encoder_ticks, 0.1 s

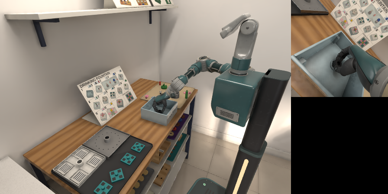R joints 86 30 -102 120 43 -63 73, 466 64 922, 1 3 -100, 86 50 2, 22, tips 17 29 124, 24 65 125, 6 67 126, -10 43 57, -22 41 52. Torso joints 702. Base. Camera -138 830 1565, 61 -63 -48, -73 -68 -3
3026,2392,885,3412,2533,1329,2884,22,17,29,124,24,65,125,6,67,126,-10,43,57,-22,41,52,702,0,0,2048

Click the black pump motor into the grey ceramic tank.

3028,2392,886,3411,2537,1329,2882,24,17,29,124,24,65,125,6,69,126,-10,42,57,-22,41,52,702,0,0,2048
